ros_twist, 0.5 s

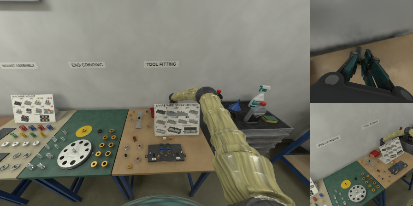R 1012 -541 915, 31 -30 -90, -71 -71 0, 12. Base. Head -17 36. Camera 135 -27 1698, 78 -24 -58, -29 -96 0

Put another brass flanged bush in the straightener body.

twist: {linear: {x: -0.002, y: 0.000, z: 0.016}, angular: {x: 0.00, y: 0.00, z: 0.00}}
gripper: {position: 0.000}
cmd_vel: {linear: {x: 0.000, y: 0.000}, angular: {z: 0.000}}
head: {pan: 0.00, tilt: 0.00}
